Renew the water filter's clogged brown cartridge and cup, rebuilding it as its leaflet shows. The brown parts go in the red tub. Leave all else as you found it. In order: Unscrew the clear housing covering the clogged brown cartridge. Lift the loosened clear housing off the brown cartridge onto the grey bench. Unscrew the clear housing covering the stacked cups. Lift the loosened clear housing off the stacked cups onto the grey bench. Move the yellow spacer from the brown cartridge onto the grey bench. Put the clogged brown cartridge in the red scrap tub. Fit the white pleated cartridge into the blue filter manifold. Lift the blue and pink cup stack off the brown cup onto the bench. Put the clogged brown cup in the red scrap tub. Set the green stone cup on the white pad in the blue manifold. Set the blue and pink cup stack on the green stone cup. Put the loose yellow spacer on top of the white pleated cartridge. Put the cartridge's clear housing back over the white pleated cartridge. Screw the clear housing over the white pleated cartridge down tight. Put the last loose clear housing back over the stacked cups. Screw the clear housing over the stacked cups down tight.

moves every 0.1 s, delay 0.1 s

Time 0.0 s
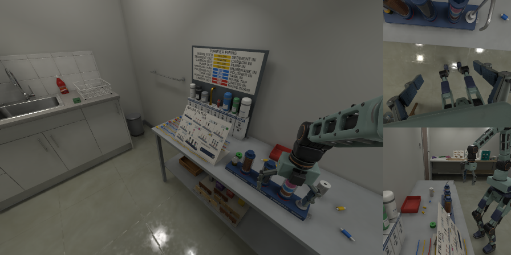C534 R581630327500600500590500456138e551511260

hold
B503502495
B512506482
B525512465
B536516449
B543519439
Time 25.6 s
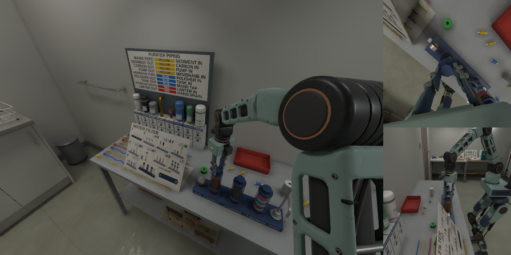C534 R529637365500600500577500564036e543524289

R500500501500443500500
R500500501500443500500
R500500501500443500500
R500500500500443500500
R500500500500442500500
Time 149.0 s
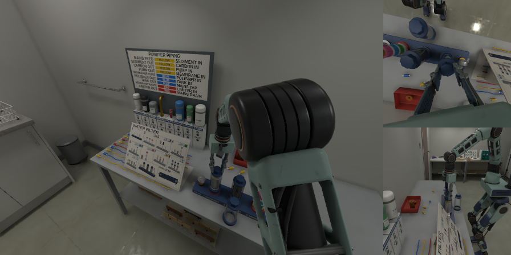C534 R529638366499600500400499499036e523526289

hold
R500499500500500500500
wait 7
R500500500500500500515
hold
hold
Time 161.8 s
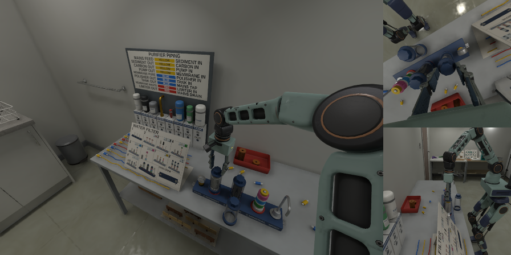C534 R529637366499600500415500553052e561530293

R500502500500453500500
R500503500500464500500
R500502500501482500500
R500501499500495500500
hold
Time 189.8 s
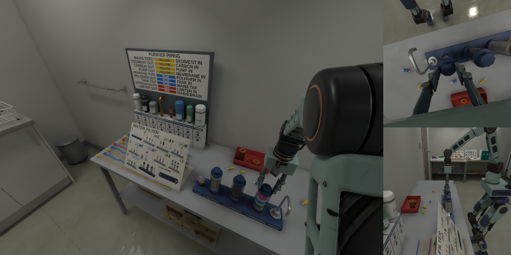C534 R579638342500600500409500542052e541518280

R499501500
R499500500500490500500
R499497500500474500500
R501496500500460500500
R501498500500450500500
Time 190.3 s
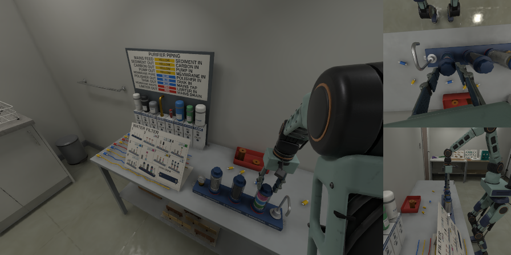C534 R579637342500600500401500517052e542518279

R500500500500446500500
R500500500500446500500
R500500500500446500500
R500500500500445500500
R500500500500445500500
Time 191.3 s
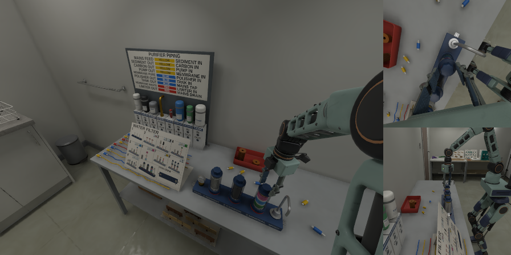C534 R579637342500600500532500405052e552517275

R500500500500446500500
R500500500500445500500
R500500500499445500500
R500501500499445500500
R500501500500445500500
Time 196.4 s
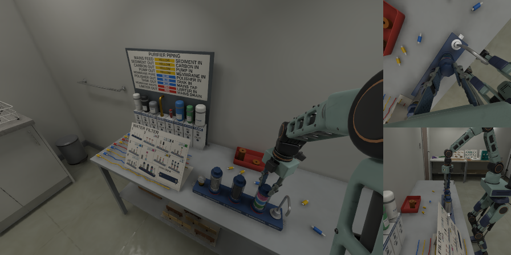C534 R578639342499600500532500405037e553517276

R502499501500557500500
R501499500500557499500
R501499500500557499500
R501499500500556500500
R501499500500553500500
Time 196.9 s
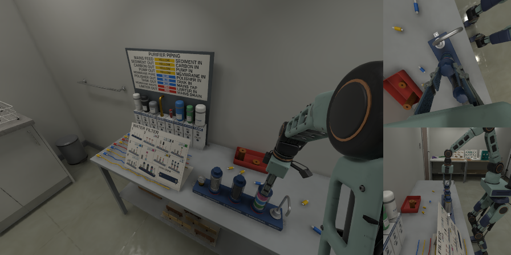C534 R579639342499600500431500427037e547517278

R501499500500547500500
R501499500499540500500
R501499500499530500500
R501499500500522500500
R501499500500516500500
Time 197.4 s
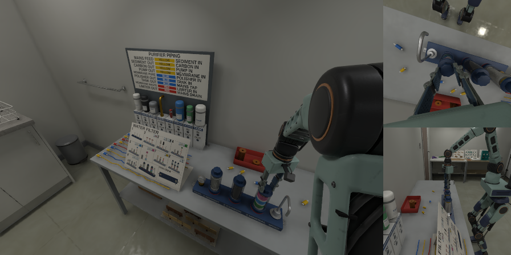C534 R579639342500600500400500494037e543518280

R501499500500510500500
hold
hold
R501499500500502500515
hold
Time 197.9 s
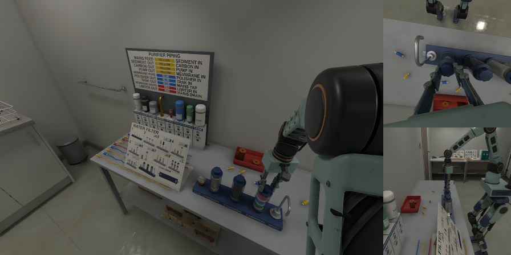C534 R579639342500600500400500505037e542518280

hold
hold
R499499500
R499489499
R499476499500500500519
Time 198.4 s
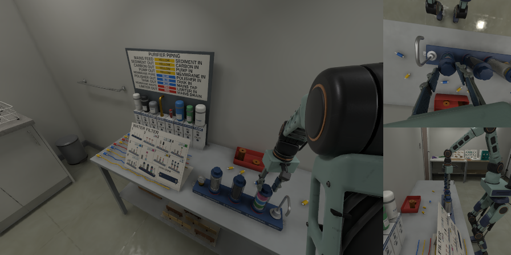C534 R579638342500600500400500506052e542518280

R498464495
R496457489
R492459478
R490467470
R490477472
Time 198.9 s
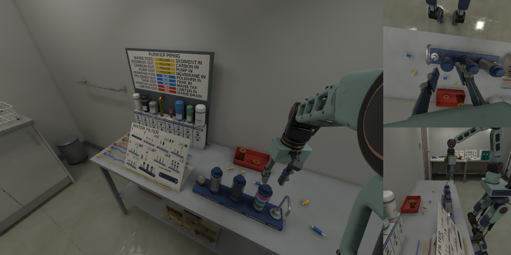C534 R576618335500600501400500506052e541512265

R493485480
R496494490
hold
hold
hold
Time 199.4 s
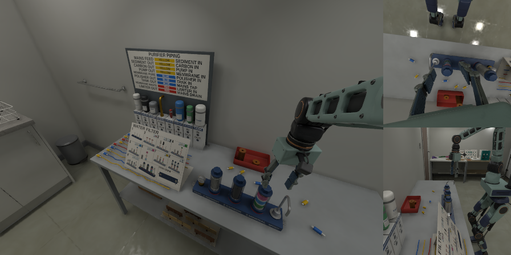C534 R574613328500600500400500506071e543509252

hold
hold
hold
hold
hold
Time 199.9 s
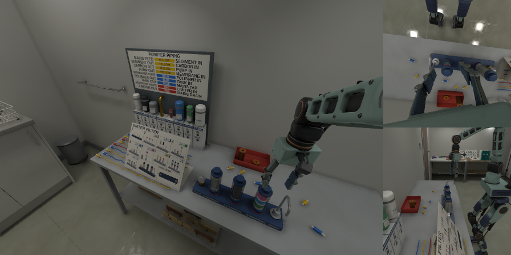C534 R574613328500600500400500506071e543509253

hold
hold
hold
hold
hold
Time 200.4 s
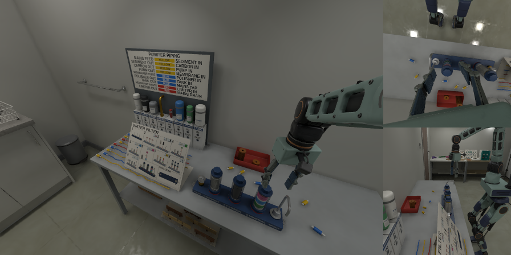C534 R574613328500600500400500506071e543509253

done
